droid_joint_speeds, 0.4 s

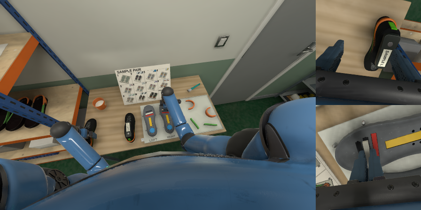R joints -10 10 91 0 -102 -73, 495 -146 62, 0 -1 -100, -99 12 0, 9. L joints 35 -6 125 0 -113 -35, 342 401 142, 9 6 -99, -1 100 6, 94. Torso joints 793. Base. Head -10 60. Camera 96 -11 852, 49 -9 -87, -18 -98 0

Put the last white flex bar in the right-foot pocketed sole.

[0.02, -0.01, -0.02, 0.02, 0.03, -0.03, 1.00, 0.00, 0.00, 0.00, 0.00, 0.00, 0.00, 0.00, 0.000, 0.000, 0.000, 0.000, 0.00, 0.00]
